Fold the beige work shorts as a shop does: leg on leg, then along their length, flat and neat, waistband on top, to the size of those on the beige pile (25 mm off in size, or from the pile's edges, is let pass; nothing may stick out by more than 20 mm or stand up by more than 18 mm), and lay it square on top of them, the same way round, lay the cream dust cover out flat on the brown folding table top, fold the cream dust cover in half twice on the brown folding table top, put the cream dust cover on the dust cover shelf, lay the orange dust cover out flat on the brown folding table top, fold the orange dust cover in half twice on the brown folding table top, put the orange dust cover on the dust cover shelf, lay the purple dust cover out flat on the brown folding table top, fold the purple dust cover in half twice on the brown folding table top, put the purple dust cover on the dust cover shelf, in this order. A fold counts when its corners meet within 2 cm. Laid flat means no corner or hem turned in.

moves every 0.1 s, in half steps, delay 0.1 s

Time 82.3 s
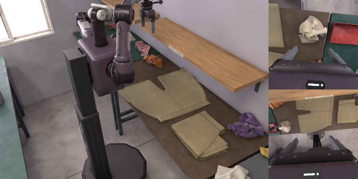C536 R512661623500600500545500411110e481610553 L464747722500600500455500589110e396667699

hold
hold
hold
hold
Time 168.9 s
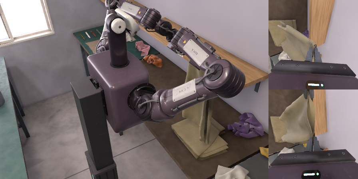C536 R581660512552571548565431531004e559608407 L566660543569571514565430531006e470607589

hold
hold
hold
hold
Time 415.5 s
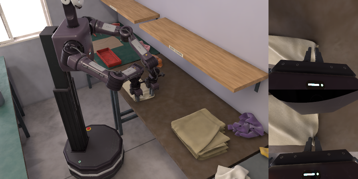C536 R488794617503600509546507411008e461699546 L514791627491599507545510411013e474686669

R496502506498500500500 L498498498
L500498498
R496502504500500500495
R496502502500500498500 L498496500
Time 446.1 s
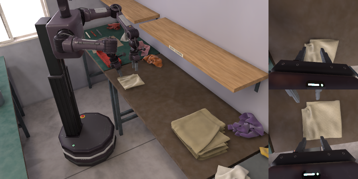C536 R456778683521597508540499409050e450679612 L485777698497600491541493409050e451677762

R498498500502500502500
hold
hold
L498498496
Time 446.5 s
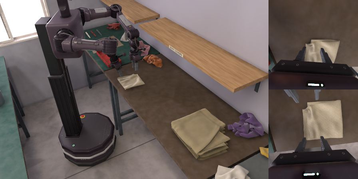C536 R456778683520597509540500409050e450679610 L485777698497600491541493409050e451677761

hold
R496500498 L498498496
hold
hold
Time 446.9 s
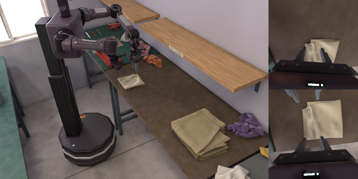C536 R455778683520597509540500409050e450679610 L485777698497600491540493409050e451677761

R498500498
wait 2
R498502504502500502500 L498500502
R498508508506498506496 L498504504502500502495
R499516514510498508500 L498506508
R501520516512498509500 L498506510502500504500
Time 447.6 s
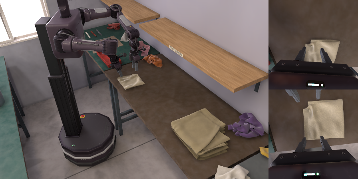C536 R455780685517598512541504409050e450681609 L485778699496600492541494409050e452677761

R501520518513496513506 L499506512504500504505
R499520518515496513492 L498508510504500504490
R499522518515496511500 L499508512504500504493
R499520518513496511500 L498506510504500504500
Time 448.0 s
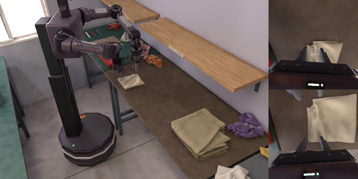C536 R456785689508597523542517411046e448686606 L486780701493600494541498409045e452678759

R499514514510498510500 L498504508502500504500
R498508508506500506500 L498502506
R498506502 L496502502504500502500
R496506500 L494502502506502502500
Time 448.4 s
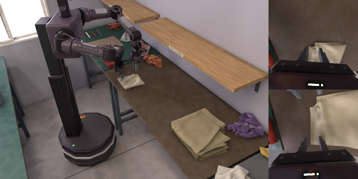C536 R456788692502596529542525413038e448689605 L486781703490599496541500409038e452678758

R498508498e500502502 L494504502508502504500
R500510498e500502502 L494508502510500504500
R500512500e500504504 L490510502512500505500
R496512500e500504504 L490508502512502505500
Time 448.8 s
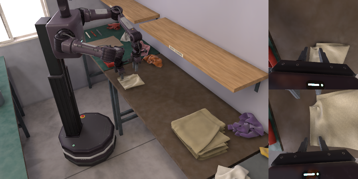C536 R456790691502596529542525413038e448689606 L485782704487599503540508409038e454679753

R496508498 L492506500508502504500
R498504498 L494502500506500502500
R496502500 L496500500504500500500
R492502502 L496502500504500500500
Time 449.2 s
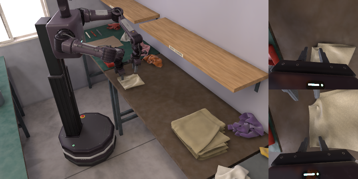C536 R456792692502596529542525413038e448690606 L484784704485598509539514409038e455679749

R488502505 L494502500506500500500
R486502507 L494502500506502500500
R484502509 L494502500506502500500e505496478
R484502509 L494502500506500500500e507492474
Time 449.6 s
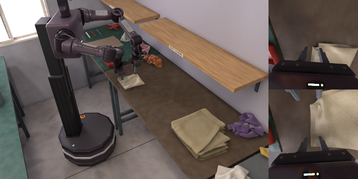C536 R455792693502596528542525413038e448690607 L483785704485598513538518409038e455679746

R484504509 L494500498508500500500e505490470
R484504509 L494500500508500500500e505494472
R484504507 L494502500506500500500
R484504509 L494502500506500500500
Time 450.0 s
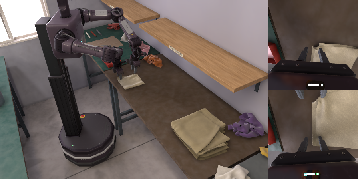C536 R452792695502596528542525413038e448691609 L482785704485597518538523411038e456678742

R486504507 L494500500506502500500
R490502504 L494500500
R492498500 L492502498502500500500
R492492498 L486506495
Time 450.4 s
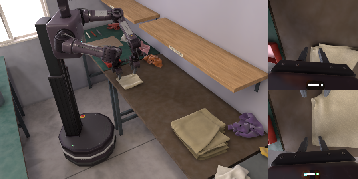C536 R451792696502596528542525413038e448691609 L481786704485596522538526411038e456678740

R494484496502500500500 L480510491
R496478492500500498500 L475510489
R495476486494502490500 L477508489
R497478484485504481500 L482508491
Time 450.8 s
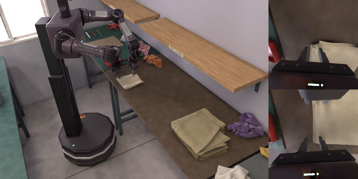C536 R450788694504596528542524413038e448689608 L477788702485596522538526411038e456680739

R499484484481506473500e510480540 L486506493
R499490486481506473500e508486546 L490502496
R500492490487504479500e504492538 L494500498
R498494494491504486500 L496500500
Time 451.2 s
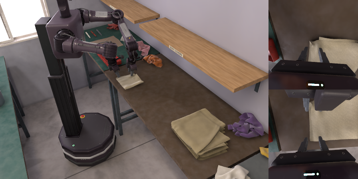C536 R450785691522596515542504409038e450686616 L475789701485596522538526411038e456680739

L498504500
R500498498 L498508500
L498510500
L498510500
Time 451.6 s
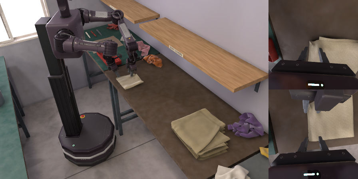C536 R450785691526596512540500408038e450686618 L475791701485596522538526411038e456682739

R498500500500500498500 L496506502
L496502504
L494502508
R498498498 L495500512
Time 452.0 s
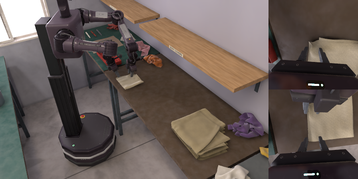C536 R450785691527596512540500408038e450686618 L475792701485596522538526411038e456682739

L495502514
L495502512
L495502514
L495502514
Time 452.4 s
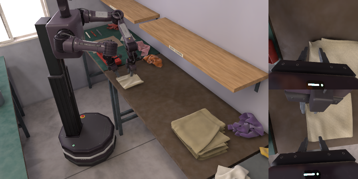C536 R450785690527596512540500408038e450686618 L474792704485597522538526411038e456682742

L496502510
L496500506
L498494506
L500488504
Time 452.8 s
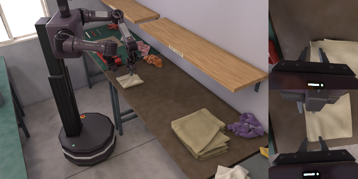C536 R450785690527596512540500408038e450686618 L474792706485597522538526411038e456681743

L502480498
L506474496498500498500
R498498498498500502500 L510472494490500496500
R500498498498500506500 L512476491482498493500
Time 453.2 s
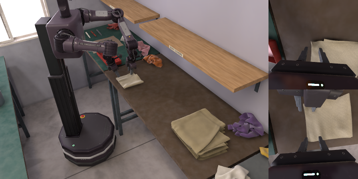C536 R450785690527596512540500408038e450686618 L475788705486597520538524411038e456678746

R504498500498500506500 L513482489475498489500
R504496500496500506500 L513484489473498489500
R502496498496500506500 L512488491480500491500
R500498498 L508492494488500493500
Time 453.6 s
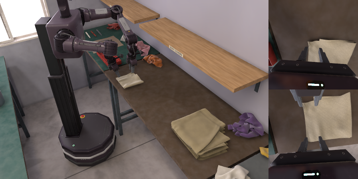C536 R451784690522597509540500409038e450685618 L478784703493600502540505409038e453676758

L504496496494498496500
hold
hold
L496498498
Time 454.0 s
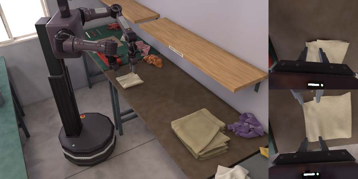C536 R451784690521597509540500408038e450685618 L480783703495600498541500409038e452676760

hold
R496502502498500502500 L496502502498500498500
R494504504496500504500 L494506506
R490508508492498506500 L491512512498500498500
